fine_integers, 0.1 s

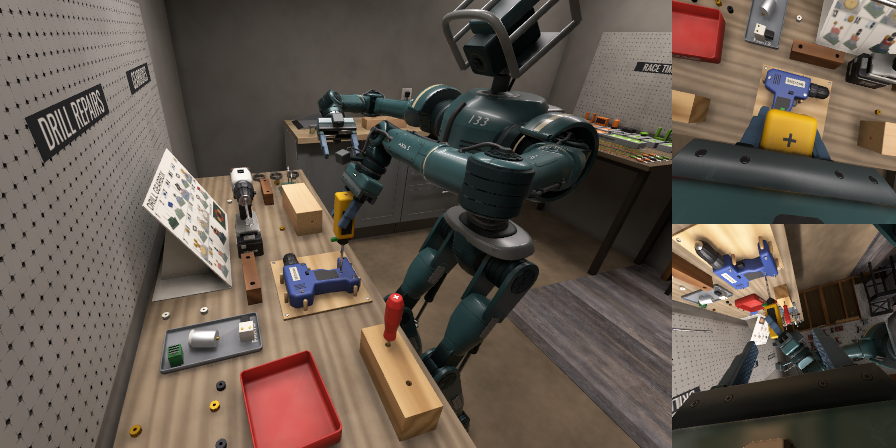R 378 -156 302, 9 86 -50, -100 10 -1, 77. L 451 62 219, 49 0 -87, 0 -100 0, 42. Base. Camera 677 704 592, -28 -82 -50, -95 30 3
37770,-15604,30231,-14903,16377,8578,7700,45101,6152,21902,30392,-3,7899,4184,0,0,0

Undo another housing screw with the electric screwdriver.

37894,-15595,30171,-14901,16388,8590,7700,45170,6203,20910,30399,9,7818,3180,-11,4,0
